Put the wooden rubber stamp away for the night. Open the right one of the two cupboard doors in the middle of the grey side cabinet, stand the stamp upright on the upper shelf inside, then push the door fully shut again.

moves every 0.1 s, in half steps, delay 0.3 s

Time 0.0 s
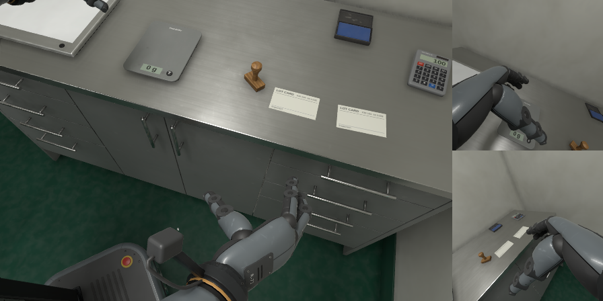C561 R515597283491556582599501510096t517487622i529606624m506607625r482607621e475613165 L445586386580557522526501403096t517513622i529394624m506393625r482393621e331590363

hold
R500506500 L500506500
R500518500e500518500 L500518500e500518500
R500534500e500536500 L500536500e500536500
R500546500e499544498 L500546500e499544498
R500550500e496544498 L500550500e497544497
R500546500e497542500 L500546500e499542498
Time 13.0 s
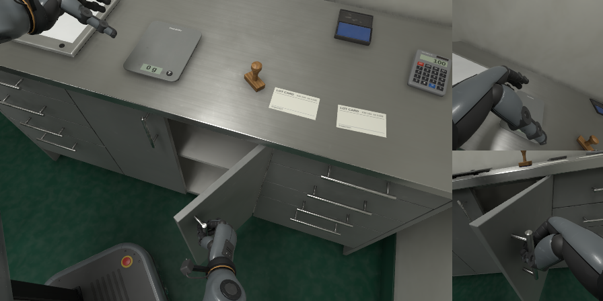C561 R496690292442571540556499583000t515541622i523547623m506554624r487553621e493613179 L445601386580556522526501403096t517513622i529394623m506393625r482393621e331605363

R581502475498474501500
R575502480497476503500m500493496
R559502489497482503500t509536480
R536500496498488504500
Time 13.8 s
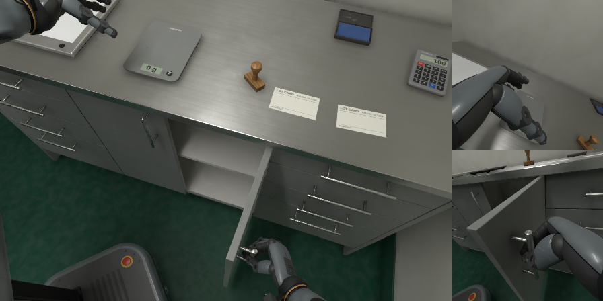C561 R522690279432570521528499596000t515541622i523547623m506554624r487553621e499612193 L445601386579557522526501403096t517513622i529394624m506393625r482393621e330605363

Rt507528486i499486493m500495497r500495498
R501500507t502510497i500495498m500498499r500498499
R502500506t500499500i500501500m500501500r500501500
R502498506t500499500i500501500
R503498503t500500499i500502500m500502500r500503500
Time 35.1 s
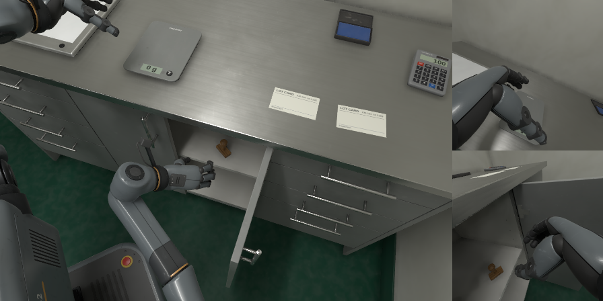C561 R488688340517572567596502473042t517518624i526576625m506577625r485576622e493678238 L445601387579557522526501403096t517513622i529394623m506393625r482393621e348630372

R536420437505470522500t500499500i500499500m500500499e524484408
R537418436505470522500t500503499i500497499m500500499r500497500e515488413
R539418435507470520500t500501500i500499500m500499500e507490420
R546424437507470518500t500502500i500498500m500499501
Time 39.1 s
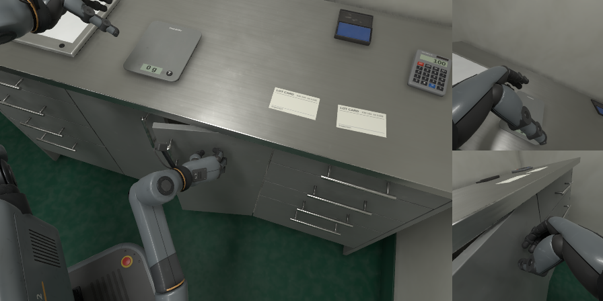C561 R495685350504565576600500494021t517528624i525565625m506565624r486566621e480696236 L445601387579557522526501403096t517513622i529394623m506393625r482393621e348630372

R501500526503512500500e512468529
R501498523503510500500e502476527
R500498518503508500500
R501500510502506499500
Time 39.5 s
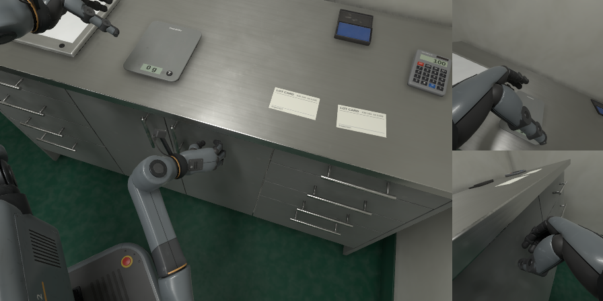C561 R496686357513563577599500484021t517528624i525565625m506565624r486566621e483689243 L445601387579557522526501403096t517513622i529394623m506393625r482393621e348630372

hold
hold
hold
R497496490t500495500i501506500m500506500r499506500
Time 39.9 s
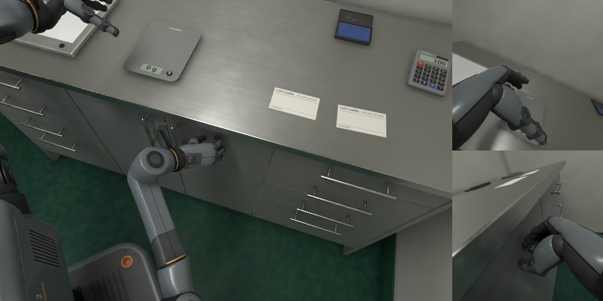C561 R496685359516562577598500479021t517528624i525565625m506565624r486566621e482687246 L445601387579557522526501403096t517513622i529394623m506393625r482393621e348630372

R492490478t500489500i501511500m500511500r499511500
R487480461t500485500i501515500m500516500r499515500
R483472443t500484500i501515500m500515500r499514500
R481470435m500510500r499510500e513510465
R478468435e513508465
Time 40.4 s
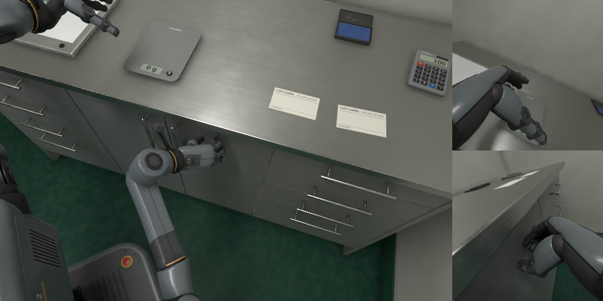C561 R495684356516562577598500480036t517521624i526573625m506573625r485573621e483689243 L445601387579557522526501403096t517513622i529394623m506393625r482393621e348630372

R479470436e508508469
R480470440r500501500e505508472
R484478453498500501500e504506480
R491486471
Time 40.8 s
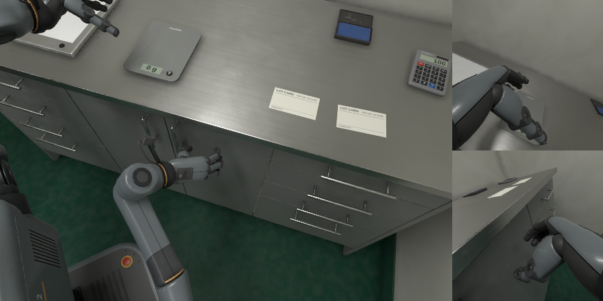C561 R490677342516562577598499480061t516508624i527585625m506586625r484585621e485691236 L445601387579557522526501403096t517513622i529394624m506393625r482393621e348630372

R497494487
hold
hold
hold
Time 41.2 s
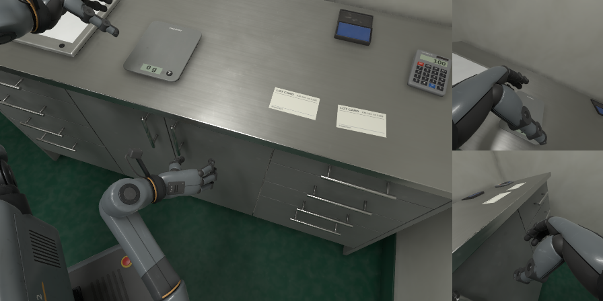C561 R488673333516562577598500480062t516507624i527586625m506586625r484586621e485692233 L445601387579557522526501403096t517513622i529394624m506393625r482393621e348630372

hold
hold
hold
hold
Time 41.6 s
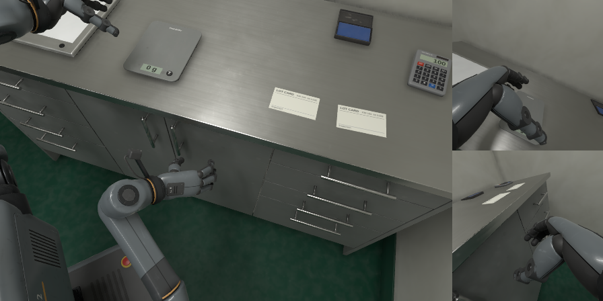C561 R488673333516562577598500480062t516507624i527586625m506586625r484586621e485692233 L445601387579557522526501403096t517513622i529394624m506393625r482393621e348630372

hold
hold
hold
hold
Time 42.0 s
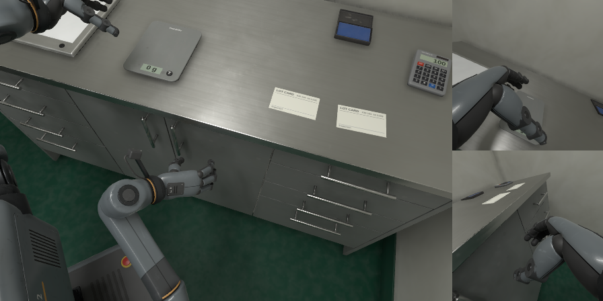C561 R488673333516562577598500480062t516507624i527586625m506586625r484586621e485692233 L445601387579557522526501403096t517513622i529394623m506393625r482393621e348630372

done
